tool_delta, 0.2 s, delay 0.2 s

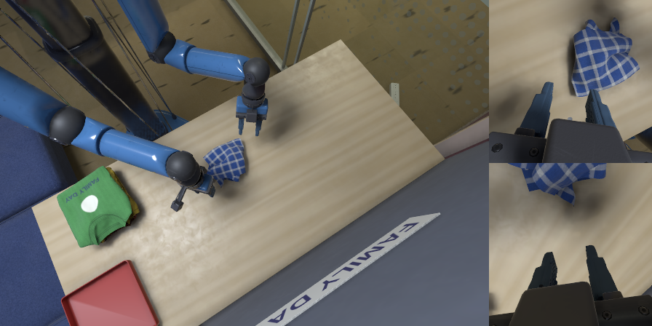R -132 874 170, 13 99 -8, 95 -15 -27, 40. L 12 841 369, -8 93 -37, -100 -6 6, 45. Base. Camera 993, 0 96 29, 100 0 0

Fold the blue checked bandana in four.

R530517525497496470500 L510494496496506508500 B500500500
